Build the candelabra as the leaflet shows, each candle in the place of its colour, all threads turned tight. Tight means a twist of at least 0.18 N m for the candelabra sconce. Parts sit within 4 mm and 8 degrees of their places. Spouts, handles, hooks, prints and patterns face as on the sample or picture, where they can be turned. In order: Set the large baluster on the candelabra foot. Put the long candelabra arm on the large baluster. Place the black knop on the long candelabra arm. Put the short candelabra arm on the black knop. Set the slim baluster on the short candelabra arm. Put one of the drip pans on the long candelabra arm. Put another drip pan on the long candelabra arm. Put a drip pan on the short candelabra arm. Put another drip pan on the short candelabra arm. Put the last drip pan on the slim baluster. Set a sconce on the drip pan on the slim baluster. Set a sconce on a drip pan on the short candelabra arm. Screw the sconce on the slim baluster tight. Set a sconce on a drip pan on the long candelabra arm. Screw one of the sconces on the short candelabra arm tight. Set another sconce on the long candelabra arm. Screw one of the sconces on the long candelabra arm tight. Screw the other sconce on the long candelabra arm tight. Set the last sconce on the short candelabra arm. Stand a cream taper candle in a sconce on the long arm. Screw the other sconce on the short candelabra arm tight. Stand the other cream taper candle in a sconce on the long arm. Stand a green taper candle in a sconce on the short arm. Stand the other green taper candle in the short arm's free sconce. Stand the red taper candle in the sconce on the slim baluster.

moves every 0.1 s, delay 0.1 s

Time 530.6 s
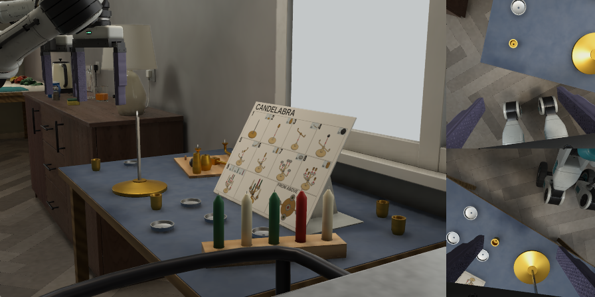C511 R425533554500600500420500560128e432483482 L376536638500600500580500440128e304479657

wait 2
R501500500500502500500
R502500500501506500500
R504500499502509500500
R505500499503512501500e499508493
R506501500504516502500e498508492
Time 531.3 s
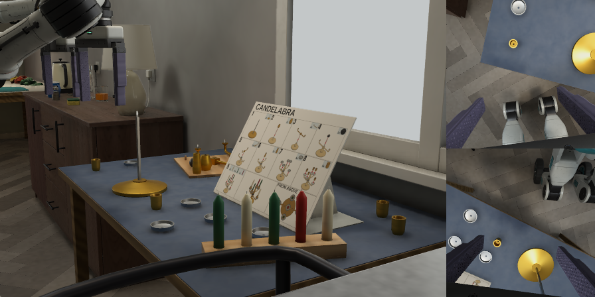C511 R426533554499600502428498570128e432485480 L376536638500600500580500440128e304479657

R507501500504519502500e499511491
R507501500505522502500e499514492
R507502501505524503500e500516492
R507503503505526504500e501517494
R507503505505528506500e502519495
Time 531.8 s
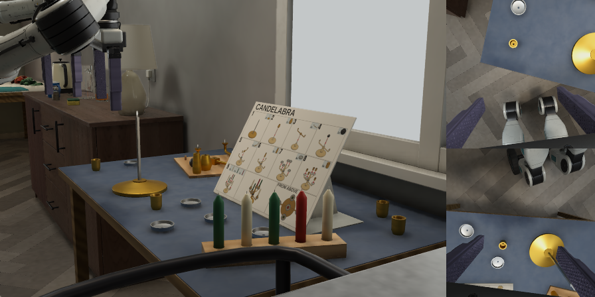C511 R430534555497599513465487593128e432493475 L376536638500600500580500440128e304479657

R507503506506529507500e502521496
R506504508506529507500e503522498
R505504512505530508500e505521501
R503504515504530510500e507521506
R502503517504529511500e507522508
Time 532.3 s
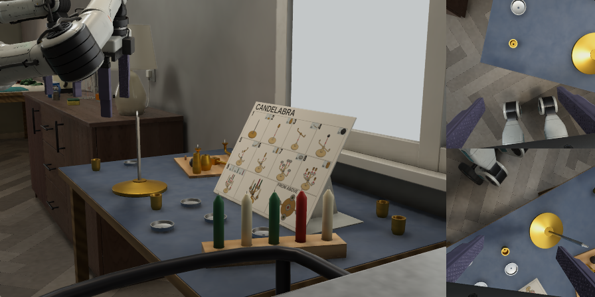C511 R433536560493596526524477594128e434505476 L376536638500600500580500440128e304479657

R501502519504529511500e509520512 Le499500500
R500501522503528511500e511518515
R498499526502529511500e512515521 Le500500500
R496498526501527510500e513510522
R495496525501525509500e511507522
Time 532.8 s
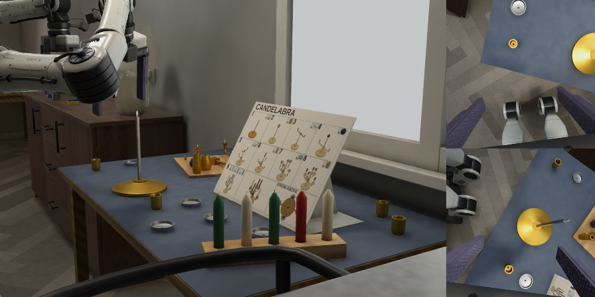C511 R432537573490593535572483567128e440514485 L376537638500600500580500440128e304479657

R495495525501524509500e510502522
R495494525500523508500e510498523
R494493524500522507500e509496523
R494493522500521506500e507492520
R494492520500519505500e507489519
